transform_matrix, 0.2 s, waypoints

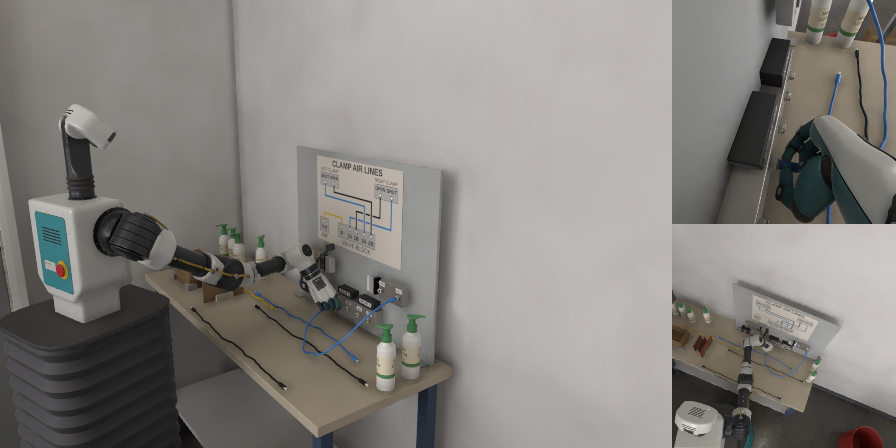R 660 -330 62, 52 -2 -85, -46 -84 -27, 0, tips 13 37 106, 18 58 109, 6 45 62, -10 43 56, -22 42 51. Base. Camera -758 -1304 809, 80 55 -26, 56 -83 0
matrix: 0.717 -0.465 0.519 0.660 -0.535 -0.845 -0.017 -0.330 0.447 -0.265 -0.855 0.062; gripper: 0.000; thumb: 0.013 0.037 0.106; index: 0.018 0.058 0.109; middle: 0.006 0.045 0.062; ring: -0.010 0.043 0.056; little: -0.022 0.042 0.051
base: 0.000 0.000 0.000

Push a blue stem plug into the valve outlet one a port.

matrix: 0.719 -0.467 0.515 0.657 -0.536 -0.844 -0.017 -0.331 0.443 -0.264 -0.857 0.061; thumb: 0.018 0.051 0.098; index: 0.021 0.044 0.100; middle: 0.006 0.044 0.063; ring: -0.011 0.043 0.056; little: -0.021 0.042 0.051
